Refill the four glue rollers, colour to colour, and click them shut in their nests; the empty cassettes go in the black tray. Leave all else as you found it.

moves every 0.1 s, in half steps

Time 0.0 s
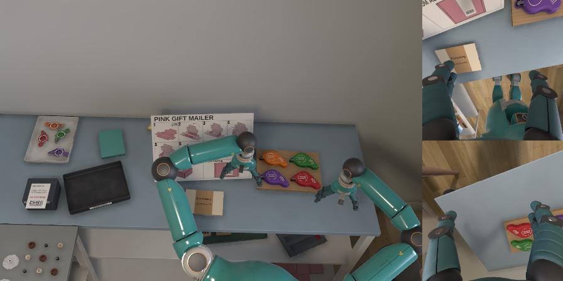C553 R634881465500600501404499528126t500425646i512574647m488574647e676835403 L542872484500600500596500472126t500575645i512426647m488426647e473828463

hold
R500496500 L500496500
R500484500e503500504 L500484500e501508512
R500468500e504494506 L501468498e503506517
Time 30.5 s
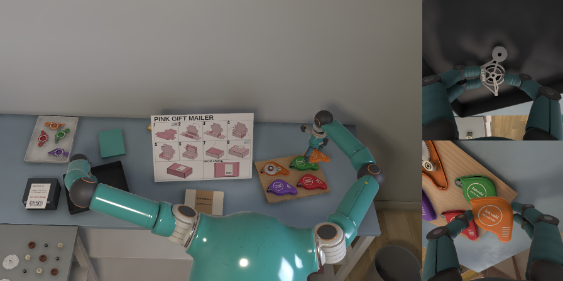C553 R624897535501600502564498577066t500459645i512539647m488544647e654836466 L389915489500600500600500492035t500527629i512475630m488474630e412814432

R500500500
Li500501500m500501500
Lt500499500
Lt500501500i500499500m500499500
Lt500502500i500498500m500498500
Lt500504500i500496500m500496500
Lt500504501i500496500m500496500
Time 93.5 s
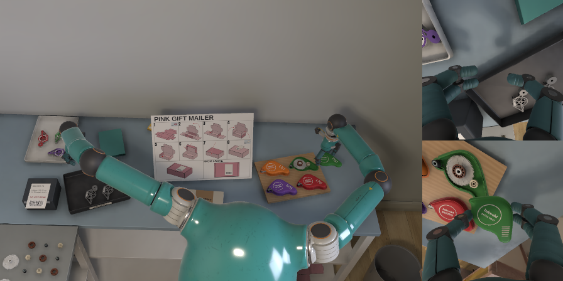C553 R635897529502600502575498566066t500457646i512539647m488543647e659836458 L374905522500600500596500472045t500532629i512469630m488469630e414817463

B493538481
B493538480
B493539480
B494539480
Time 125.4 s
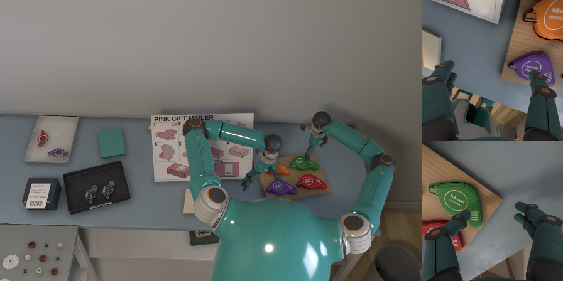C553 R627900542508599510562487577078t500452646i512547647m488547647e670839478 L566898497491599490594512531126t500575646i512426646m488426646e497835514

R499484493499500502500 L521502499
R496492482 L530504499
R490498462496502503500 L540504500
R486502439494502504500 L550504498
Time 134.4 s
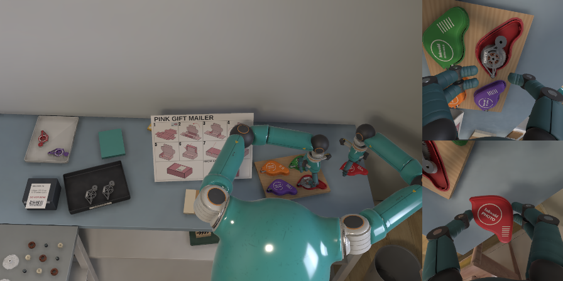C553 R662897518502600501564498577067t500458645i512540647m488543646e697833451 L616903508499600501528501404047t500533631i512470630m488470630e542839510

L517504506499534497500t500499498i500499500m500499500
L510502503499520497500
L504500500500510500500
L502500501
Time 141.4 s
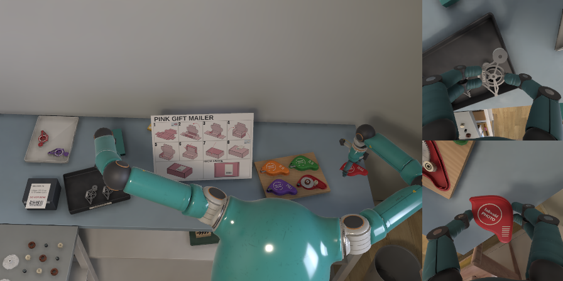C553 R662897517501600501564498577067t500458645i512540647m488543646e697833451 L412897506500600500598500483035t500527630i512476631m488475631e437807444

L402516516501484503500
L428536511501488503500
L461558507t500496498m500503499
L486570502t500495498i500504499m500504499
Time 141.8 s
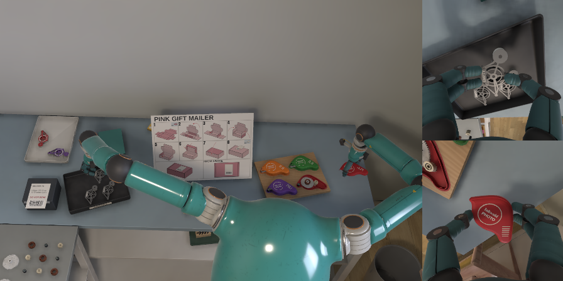C553 R662897517501600501564498577067t500458645i512540647m488543646e697833451 L396907509500600500600500491035t500527630i512476631m488475631e437814455

L497558501t500494497
L498536499
L500516500500498500500t500493497i500505498m500506498
L500506500
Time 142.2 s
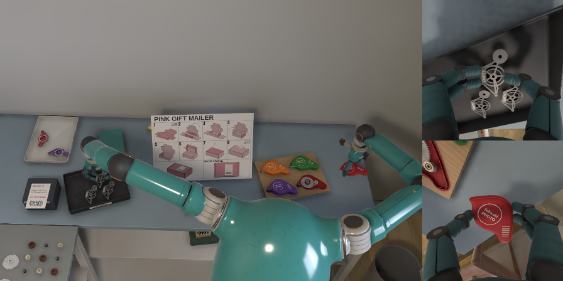C553 R662897517501600501564498577067t500458645i512540647m488543646e697833451 L396914509500600500600500492034t500527630i512476631m488475631e438818459

hold
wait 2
Lt500496498i500503499m500503499
Lt500501499i500497499m500498499
Lt500505501i500494500m500494500
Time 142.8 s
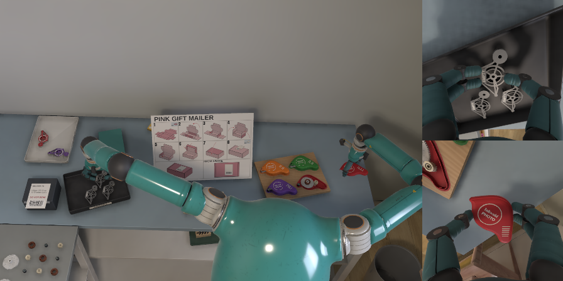C553 R662897517501600501564498577067t500458645i512540647m488543646e697833451 L396914509500600500600500492035t500527629i512475630m488474630e438818459

Lt500506501i500493500m500494500
Lt500505500
Lt500502499i500498500
hold
L500498500
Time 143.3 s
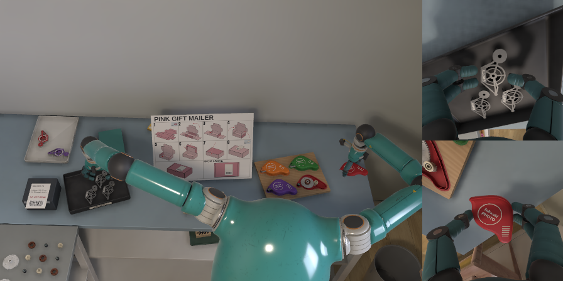C553 R662897517501600501564498577067t500458645i512540647m488543646e697833451 L396914509500600500600500492046t500532629i512469631m488469631e438818459

L500488500
L501474498
L501456498500498500500
L498442499500492500500
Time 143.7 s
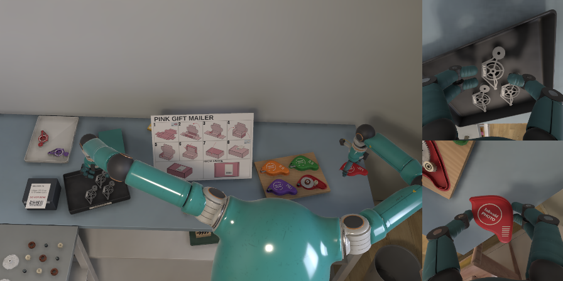C553 R662897517501600501564498577067t500458645i512540647m488543646e697833451 L396910508500600500600500492046t500532629i512469631m488469631e437815457

L493450501500480500500
L490466502500466500500
L489484504500452500500
L487498500498448499500
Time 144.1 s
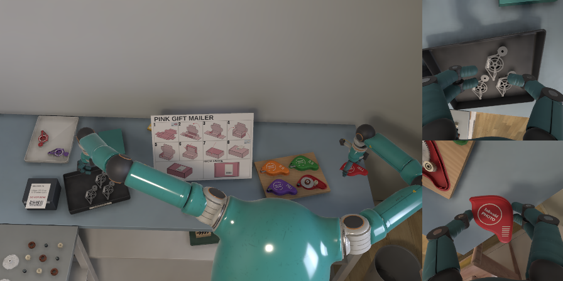C553 R662897517501600501564498577067t500458645i512540647m488543646e697833451 L394900509499600500598501517046t500532629i512469631m488469631e437813454

L488510501499458497500
L493518501500474500500
L497524501500488500500
L500524500500496500500
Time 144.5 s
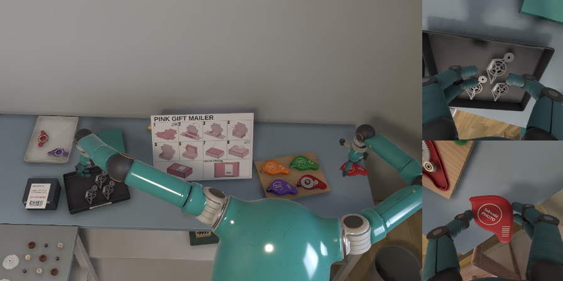C553 R662897517501600501564498577067t500458645i512540647m488543646e697833451 L393903509500600500592500539046t500532629i512469631m488469631e438816457

L501516498
hold
hold
hold
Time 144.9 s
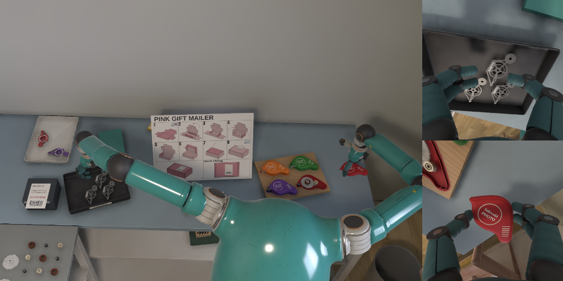C553 R662897517501600501564498577067t500458645i512540647m488543646e697833451 L393905509500600500592500539046t500532629i512469631m488469631e438816458

hold
B499502499
B499505498
B498508497
B497511496
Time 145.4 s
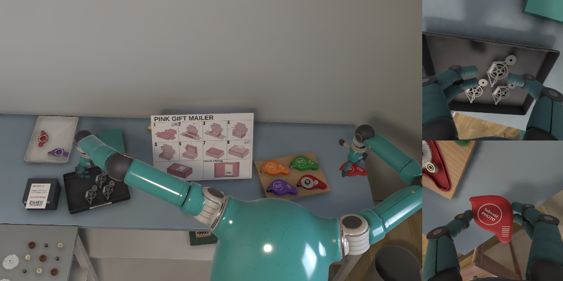C553 R661897517501600501565498576067t500458645i512540647m488543646e695833450 L391905510500600500592500539046t500532629i512469631m488469631e436816458

B496514495
B495517493
B495520492
B494523491
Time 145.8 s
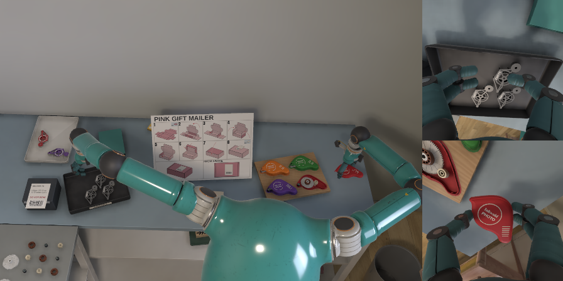C553 R655897514501600501566498575067t500458645i512540647m488543646e689833447 L386905513500600500593500537046t500532629i512469631m488469631e429816461

B493526490
B492528489
B492530489
B492532488
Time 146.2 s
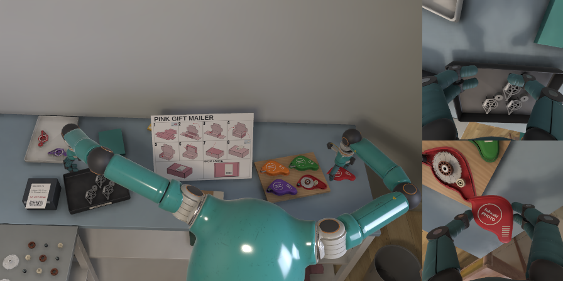C553 R646897511501600501569498573067t500458645i512540647m488543646e677833443 L377905518500600500594500534046t500532629i512469631m488469631e419816465

B491533487
B491535486
B490536486
B490538485
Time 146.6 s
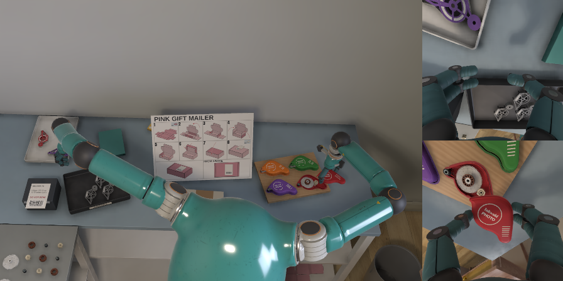C553 R635897507502600501572498570067t500458645i512540647m488543646e663833438 L366905525500600500595500530046t500532629i512469631m488469631e405816470

B490538485
B490538485
B490539485
B490539485
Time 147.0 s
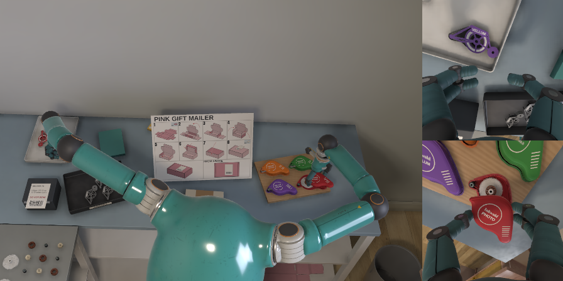C553 R622897503502600501575498566067t500458645i512540647m488543646e647833433 L354905534500600500597500525046t500532629i512469631m488469631e391816477

B490538485
B490537486
B490537486
B491536486
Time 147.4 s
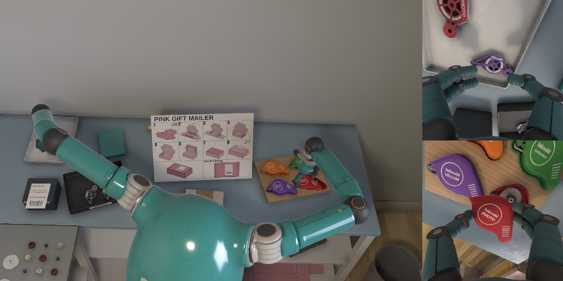C553 R609897500502600501578498563067t500458645i512540647m488543646e631833429 L343905543500600500598500521046t500532629i512469631m488469631e377816484

B491534486
B491532488
B492530489
B493528489
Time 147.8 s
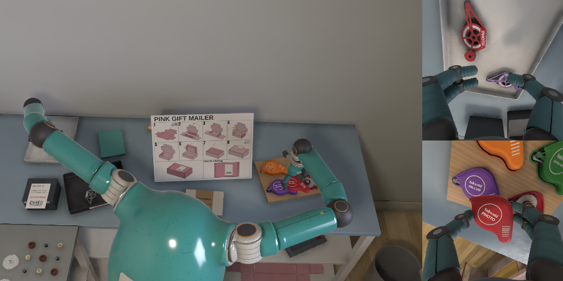C553 R597897498502600501580498560067t500458645i512540647m488543646e617833426 L333905551500600500599500517046t500532629i512469631m488469631e365816491

B493526489
B493524491
B494521492
B495518493
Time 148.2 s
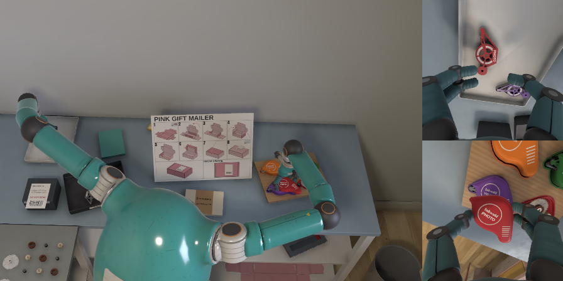C553 R589897497502600501582498558067t500458645i512540647m488543646e606833424 L326905557500600500599500514046t500532629i512469631m488469631e357816497

B496515494
B497511496
B498508497
B499505498
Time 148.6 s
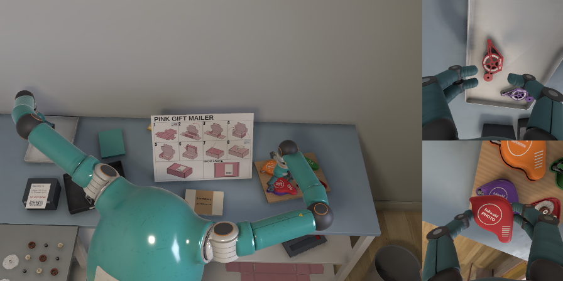C553 R585897496502600501583498556067t500458645i512540647m488543646e601833423 L323905561500600500599500513046t500532629i512469631m488469631e353816499

hold
hold
hold
hold
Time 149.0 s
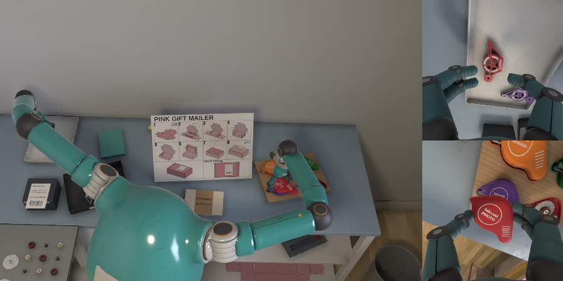C553 R585897496502600501583498556067t500458645i512540647m488543646e600833423 L323905561500600500599500513046t500532629i512469631m488469631e352816500

hold
L504510502
L508520502
L514532503500502500500
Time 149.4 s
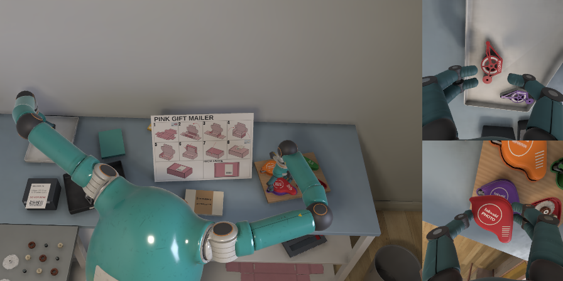C553 R584897496502600501583498556067t500458645i512540647m488543646e600833423 L324907561500600500599500513046t500532629i512469631m488469631e353817500

L515538505
L512532504
L504518500
L509508500
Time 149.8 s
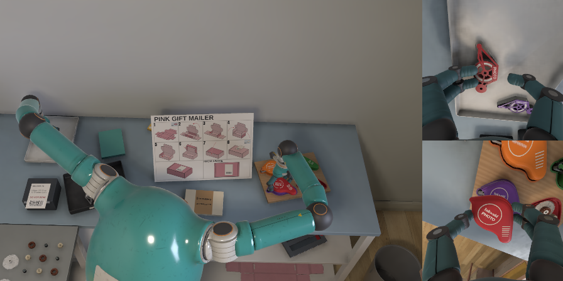C553 R584897496502600501583498556067t500458645i512540647m488543646e600833423 L326914562500600500599500512046t500532629i512469631m488469631e353819503

L514502503
hold
L504500502
L498496499
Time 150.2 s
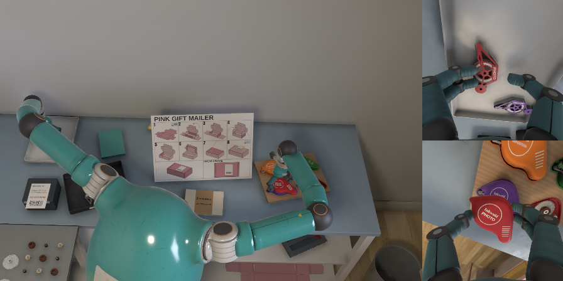C553 R584897496502600501583498556067t500458645i512540647m488543646e600833423 L328914562500600500599500512046t500532629i512469631m488469630e353819502

L494492499
L487490498
L481492497
L486496497
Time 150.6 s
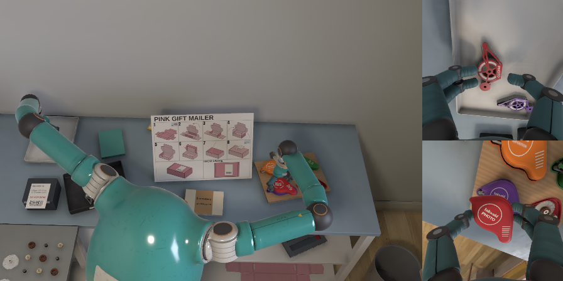C553 R584897496502600501583498556067t500458645i512540647m488543646e600833423 L326912562500600500599500512046t500532629i512469631m488469631e353818502

hold
hold
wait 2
L501506503
L501510503
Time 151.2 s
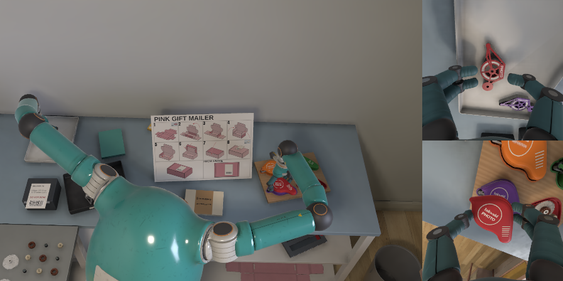C553 R584897496502600501583498556067t500458645i512540647m488543646e600833423 L325912562500600500599500512046t500532629i512469631m488469631e353819502

L499514502
L499514502
L500508500
L500502500
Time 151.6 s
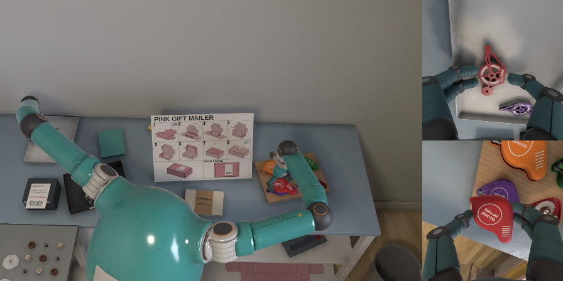C553 R584897496502600501583498556067t500458645i512540647m488543646e600833423 L325915562500600500599500512046t500532629i512469631m488469631e354820504

hold
hold
R508500497 Lt500496500i500505500m500505500
R521498493
R542496488 Lt500494500i500505500m500505500
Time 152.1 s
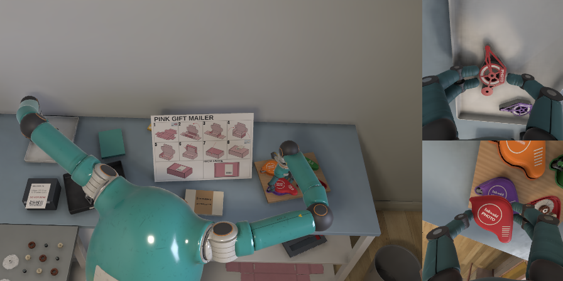C553 R587897495502600501583498556067t500458645i512540647m488543646e601833422 L325915562500600500599500512041t500530629i512472631m488472631e354820504

R558496482 Lt500495500i500505500m500505500
R564496481 Li500505500m500505500
R561494481 Lt500502500i500500499m500502500
R545496487 Lt500500499i500501499m500501499
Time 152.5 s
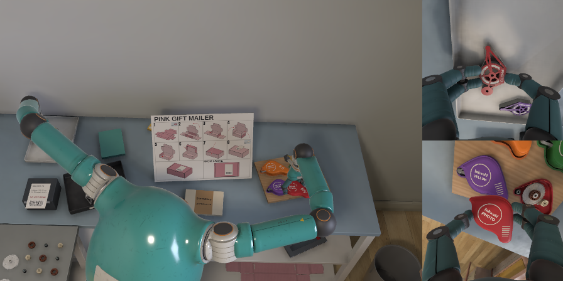C553 R600895492502600501583498556067t500458645i512540647m488543646e602832416 L325915562500600500599500512035t500528630i512475631m488476631e354820504

R527498491 L500500500t500498498i500502499m500501499
R513498496 L500490500
L500474500t500496499i500503499m500502499
R500500500 L498448499i500504499m500503499
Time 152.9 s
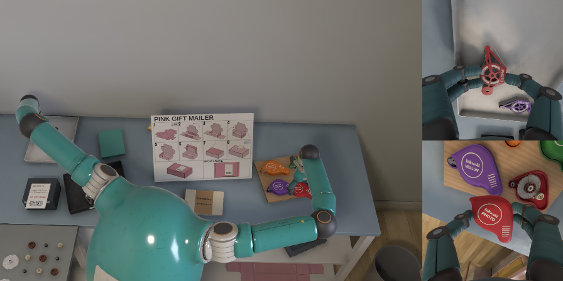C553 R604895490502600501583498556067t500458645i512540647m488543646e602831415 L325913562500600500599500512035t500527629i512475630m488476630e353819502

L500426500t500496499
L500402500
L501386498500502500500t500495499
L501382498i500505499
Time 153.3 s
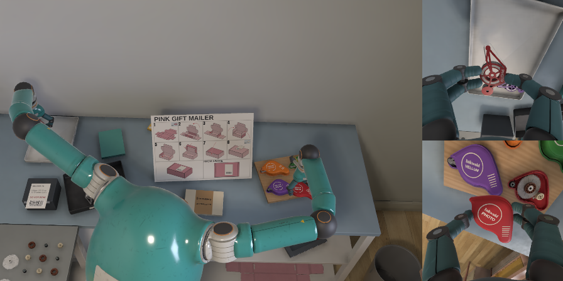C553 R604895490502600501583498556067t500458645i512540647m488543646e602831415 L325892562500600500599500511035t500527629i512475630m488476630e351811495

L504390496498500499500t500494498m500504499
L521418486498496499500i500506498e492480467
L543448472500492500500m500505499e489476452
L572474455500486500500e489468438
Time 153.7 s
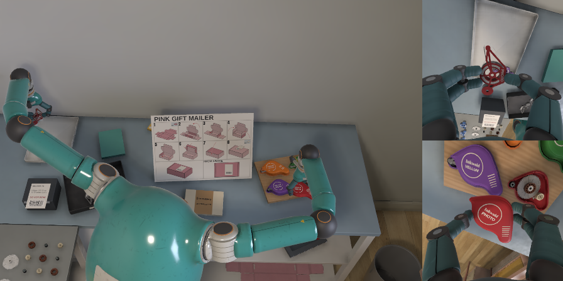C553 R604895490502600501583498556067t500458645i512540647m488543646e602831415 L330873559500600500599500514034t500527630i512475631m488476631e350806487

L594492442498482499500e491464433
L606498437499480497500t500493497e495466435
L606502437499480497500e500470442
L608502438498480499500e504476453
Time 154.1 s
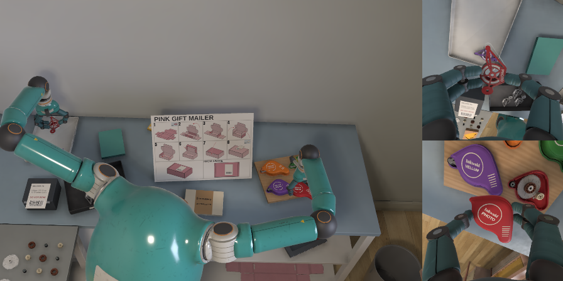C553 R604895490502600501583498556067t500458645i512540647m488543646e602831415 L352872546499600501596501528034t500527630i512475631m488476631e348798473

L612502442498480499500
L613502449499480497500
L615500455497480496500
L619500464496480498500
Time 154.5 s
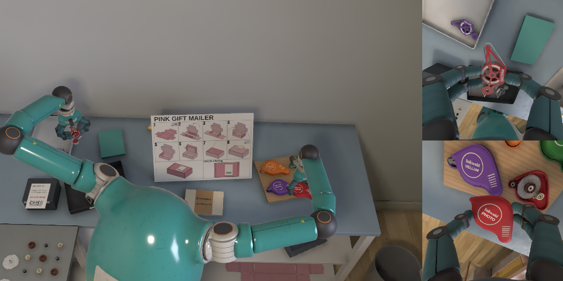C553 R604895490502600501583498556067t500458645i512540647m488543646e602831415 L377872534499600501591500542034t500527630i512475631m488476631e350794467

L621502469498480499500e503504533
L620502471499480497500e502514546
L618500470499480497500e504520563
L620500471498480499500
